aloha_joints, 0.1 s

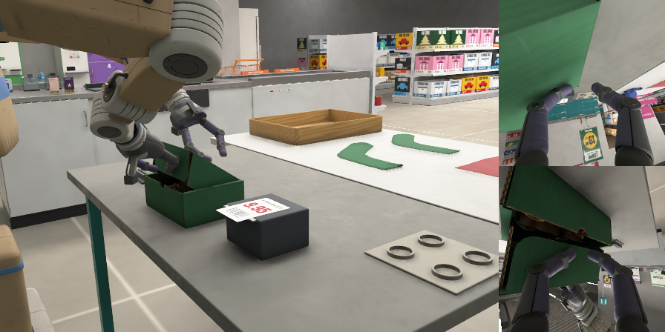R joints 80 24 -119 120 -5 -53 8, 394 -5 113, 57 55 -61, -70 72 0, 17, tips 0 -18 147, 0 16 147. L joints 90 13 -114 70 -24 13 -15, 533 4 122, 24 -62 -74, 97 21 14, 29, tips 0 23 146, 0 -22 147. Torso joints 528. Base. Camera 27 -927 358, 53 81 -24, 83 -55 -3
[1.570, 0.231, -1.991, 1.214, -0.425, 0.219, -0.263, 0.23, 0.000, 0.023, 0.146, 0.000, -0.022, 0.147, 1.404, 0.413, -2.073, 2.092, -0.092, -0.924, 0.147, 0.14, 0.000, -0.018, 0.147, 0.000, 0.016, 0.147, 0.528, 0.000, 0.000, 0.000]

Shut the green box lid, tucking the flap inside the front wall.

[1.569, 0.231, -1.991, 1.216, -0.424, 0.216, -0.263, 0.25, 0.000, 0.024, 0.146, 0.000, -0.026, 0.147, 1.404, 0.412, -2.072, 2.090, -0.093, -0.921, 0.149, 0.16, 0.000, -0.021, 0.147, 0.000, 0.016, 0.147, 0.527, 0.000, 0.000, 0.000]
